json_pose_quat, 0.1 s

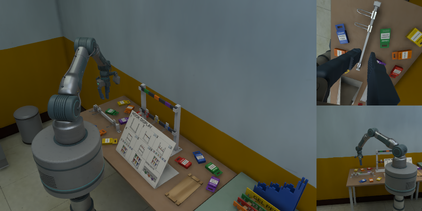R 613 253 195, -10 -3 -99, 94 -32 -8, 22. Base. Camera -685 -928 1240, 73 41 -55, 50 -87 1
{"arm": {"position": [0.613, 0.253, 0.195], "rotation": [0.014, -0.812, -0.582, 0.049], "gripper": 0.022}, "base": [0.000, 0.000, 0.000]}

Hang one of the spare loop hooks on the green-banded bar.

{"arm": {"position": [0.615, 0.301, 0.156], "rotation": [0.005, -0.815, -0.579, 0.016]}}
